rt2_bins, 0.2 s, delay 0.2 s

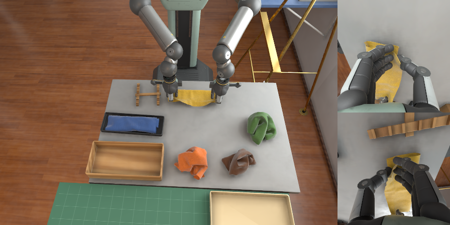R 655 -52 814, -7 4 -100, -100 0 7, 1, tips 0 -12 145, 23 8 147, 0 6 146, -23 8 147. L 663 183 815, -6 -3 -100, 100 0 -6, 3, tips 0 13 145, 23 -9 146, 0 -8 145, -23 -9 146. Base. Camera 1435 9 1870, -54 -6 -84, -5 100 -4

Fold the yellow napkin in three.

0 129 128 128 128 128 128 201 128 125 128 128 131 128 128 131 128 128 130 128 128 128 128 128 128 128 200 128 129 128 128 126 128 128 125 128 128 126 128 128 128 128
